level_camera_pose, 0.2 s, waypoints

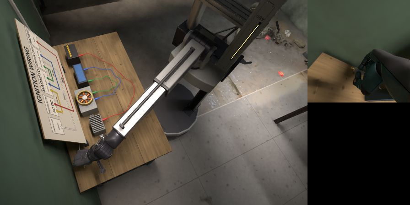R -224 1111 117, -6 100 -2, -98 -7 -19, 0, tips 17 38 104, 19 57 103, 7 33 70, -8 29 64, -17 31 57. Base. Camera 2019, 13 91 40, 99 -14 0
R444778279494600498402493481000t500500500i500500500m500500500r500500500l500500500 B500500500

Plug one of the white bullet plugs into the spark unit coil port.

R445764277486599496404485478000t503517488i504485490r500500499l501500501
